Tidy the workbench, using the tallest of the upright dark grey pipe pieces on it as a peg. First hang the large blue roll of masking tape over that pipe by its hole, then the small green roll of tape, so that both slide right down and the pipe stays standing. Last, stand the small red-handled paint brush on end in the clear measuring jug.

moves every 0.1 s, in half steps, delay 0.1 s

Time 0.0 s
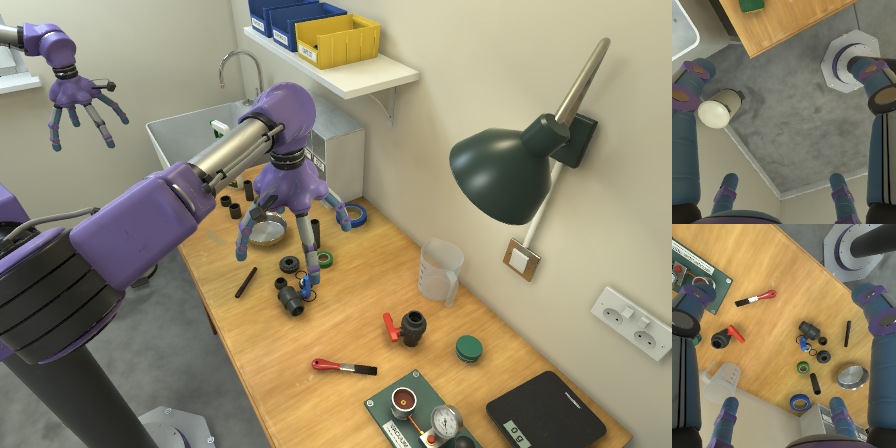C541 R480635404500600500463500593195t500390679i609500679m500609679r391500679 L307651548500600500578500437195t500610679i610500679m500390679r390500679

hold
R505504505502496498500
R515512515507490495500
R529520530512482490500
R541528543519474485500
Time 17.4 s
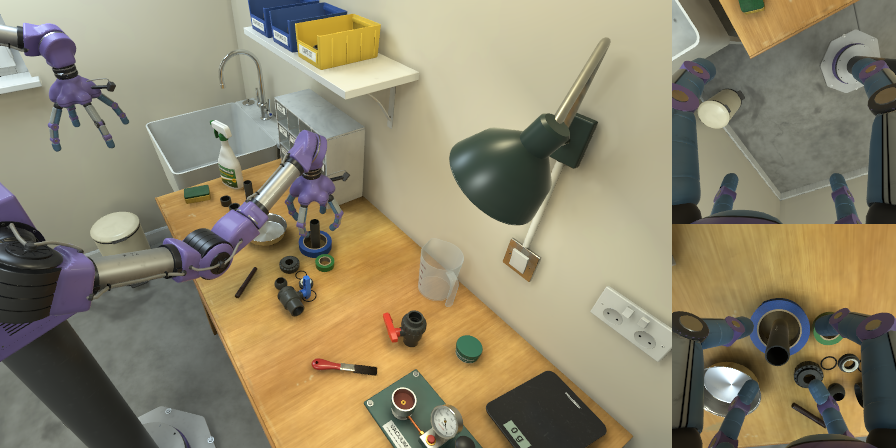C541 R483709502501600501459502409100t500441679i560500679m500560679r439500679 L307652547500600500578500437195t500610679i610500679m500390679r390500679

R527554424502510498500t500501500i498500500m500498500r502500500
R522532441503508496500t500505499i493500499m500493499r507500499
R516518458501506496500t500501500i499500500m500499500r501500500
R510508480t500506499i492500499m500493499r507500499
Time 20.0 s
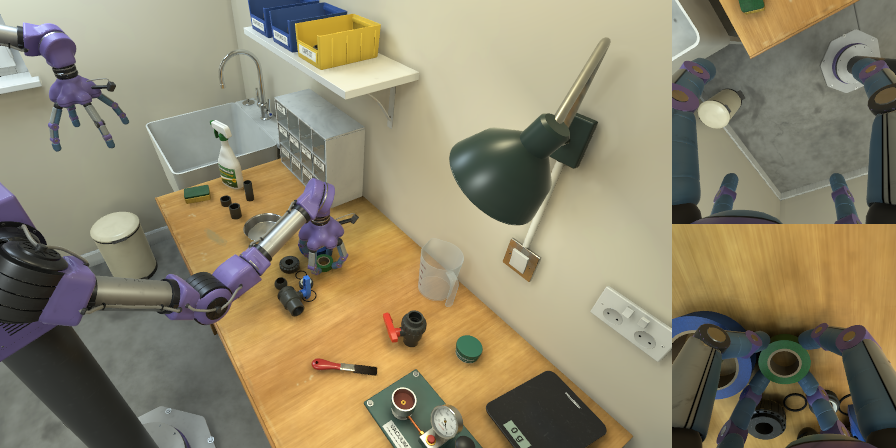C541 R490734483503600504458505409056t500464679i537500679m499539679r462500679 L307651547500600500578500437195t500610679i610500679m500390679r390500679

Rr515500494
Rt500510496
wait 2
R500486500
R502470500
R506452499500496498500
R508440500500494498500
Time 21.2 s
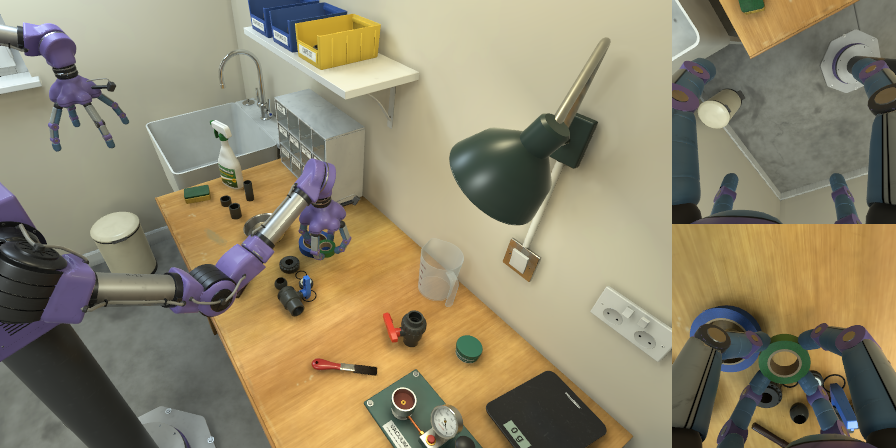C541 R492715484506600504465506407055t500464679i537500679m500538679r463500679 L307651547500600500578500437195t500610679i610500679m500390679r390500679

R482426562500492500500
R465458575
R456494569499498504500
R459518555499500506500
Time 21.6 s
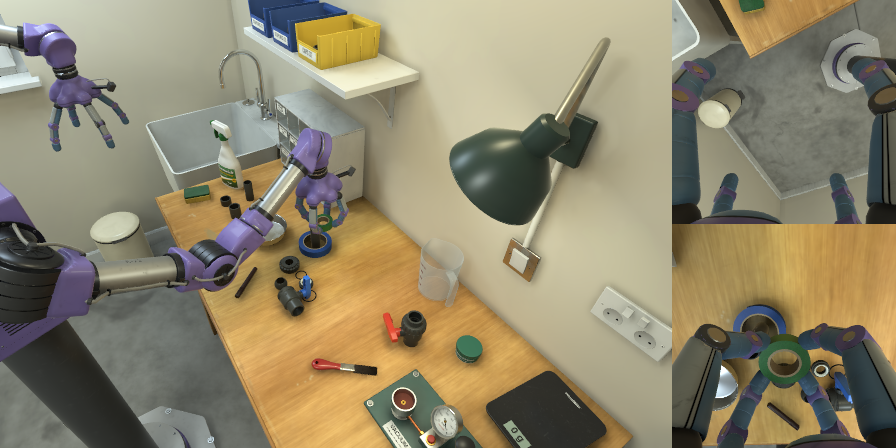C541 R489700497506600505470507405055t500464679i537500679m500538679r463500679 L307651547500600500578500437195t500610679i610500679m500390679r390500679

R469526535
R482522521
R492512509
hold
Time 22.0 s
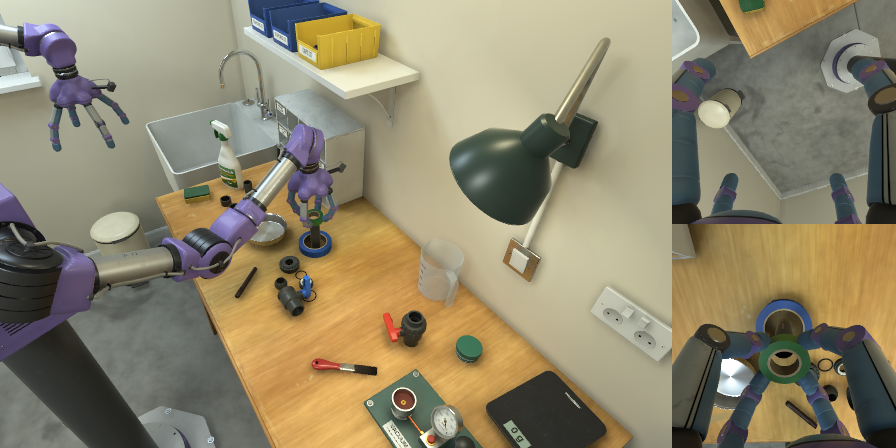C541 R482704505503600504470505405055t500464679i537500679m500538679r463500679 L307652547500600500578500437195t500610679i610500679m500390679r390500679

hold
hold
R502502500498500502500
R504504503495500505500
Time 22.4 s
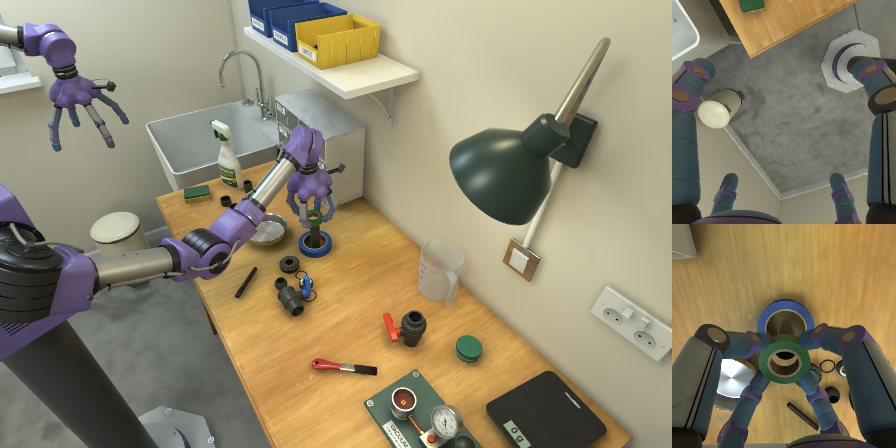C541 R482704505503600504470505405055t500464679i537500679m500538679r463500679 L307651547500600500578500437195t500610679i610500679m500390679r390500679

R506506503493500507500
R504508501
R500510500
R500510500
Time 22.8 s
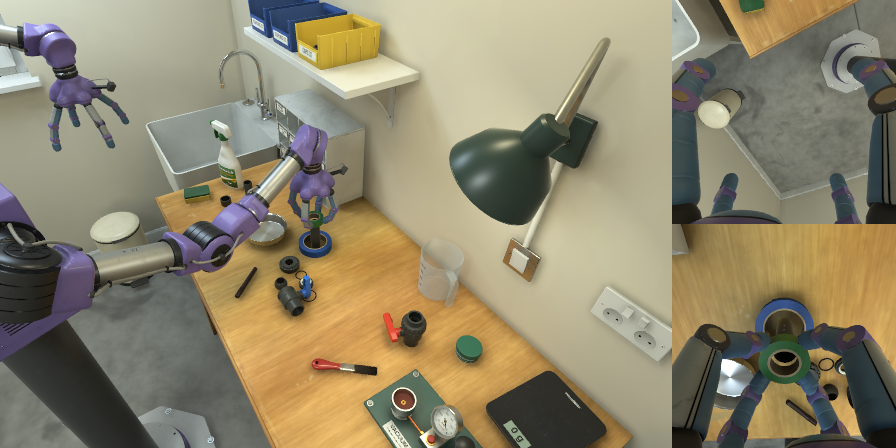C541 R482706506500600500470500405055t500464679i537500679m500538679r463500679 L307651547500600500578500437195t500610679i610500679m500390679r390500679

R500510500
R500512500
R500508500
R500504500
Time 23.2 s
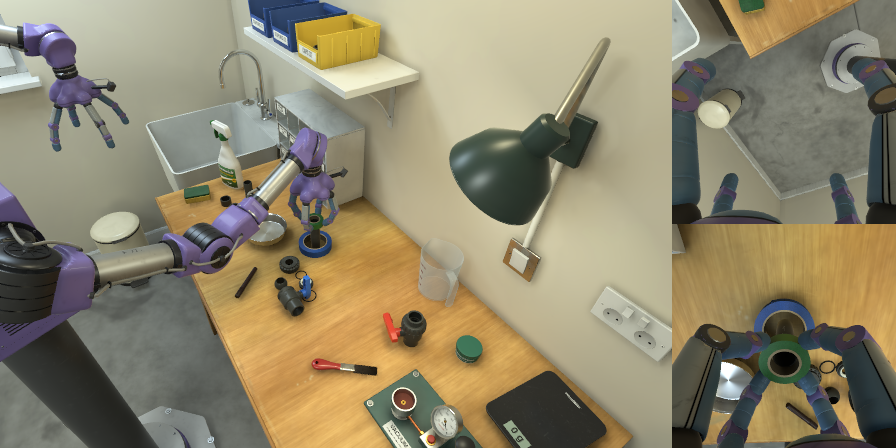C541 R482708506500600501470501405055t500464679i537500679m500538679r463500679 L307651547500600500578500437195t500610679i610500679m500390679r390500679

hold
hold
R500514500
R500530500
R500538500
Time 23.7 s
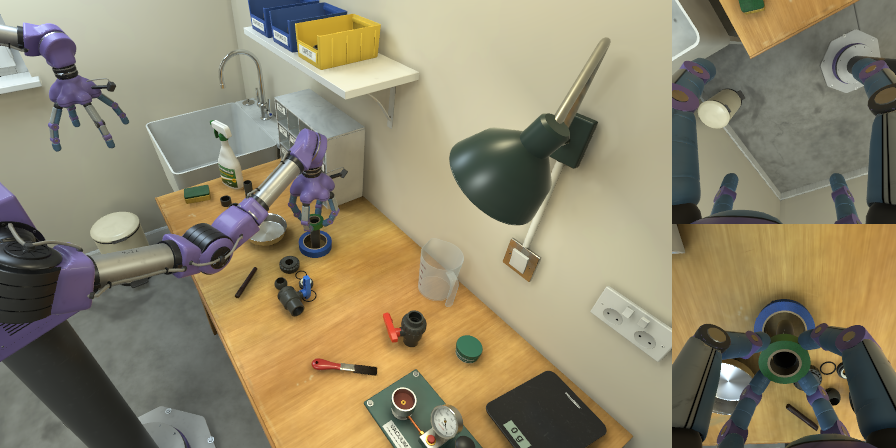C541 R482710506500600501470501405055t500464679i537500679m500538679r463500679 L307651547500600500578500437195t500610679i610500679m500390679r390500679

R500538500
R498540500
R500540500
R500540500
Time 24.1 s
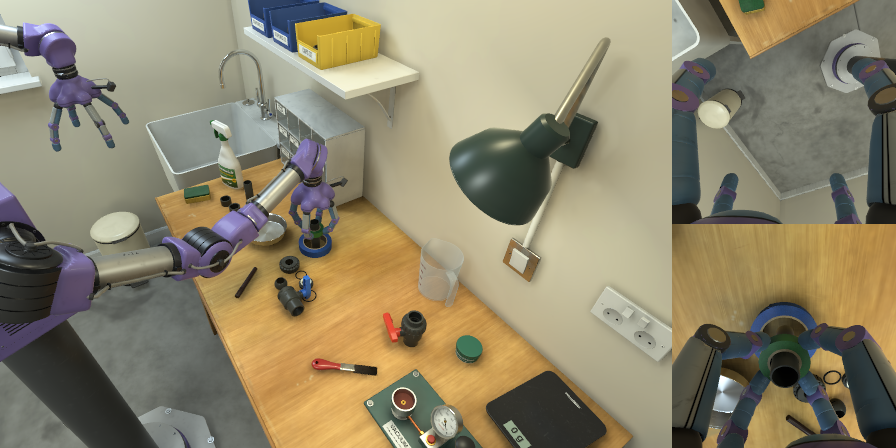C541 R482718506500600500470500405055t500464679i537500679m500538679r463500679 L307651547500600500578500437195t500610679i610500679m500390679r390500679

R500538500
R500534500
R500528500
R500516500
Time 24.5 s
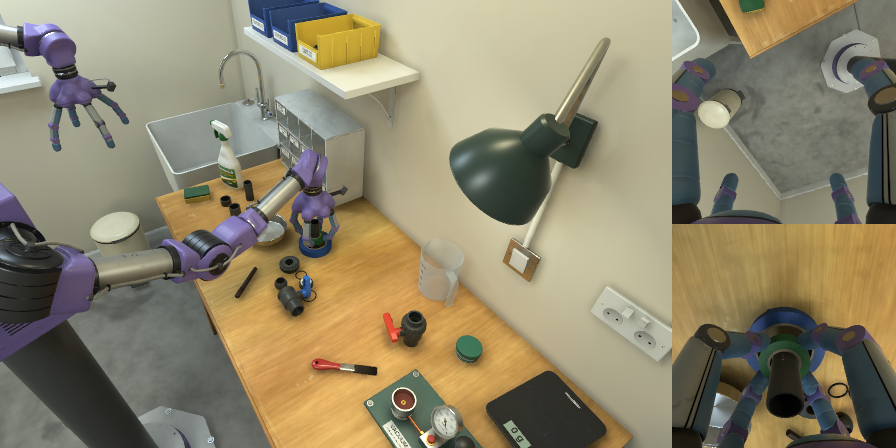C541 R482726506500600500470500405055t500464679i537500679m500538679r463500679 L307651547500600500578500437195t500610679i610500679m500390679r390500679

R500504500
hold
hold
Rt500505498i492500497m500492497r508500497
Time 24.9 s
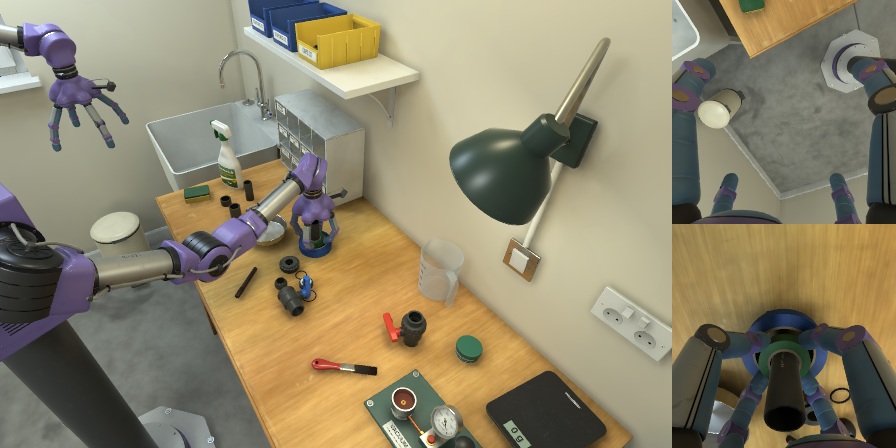C541 R482728506500600501470501405055t500464679i537500679m500538679r463500679 L307651547500600500578500437195t500610679i610500679m500390679r390500679

Rt500501500i499500500m500499500r501500500
Rt500498500i502500500m500502500r498500500
Rt500496500i504500500m500504500r496500500
R500502500t500491500i509500500m500508500r492500500
Rt500491500i510500500m500510500r491500500
Rt500495500i510500500m500510500r491500500
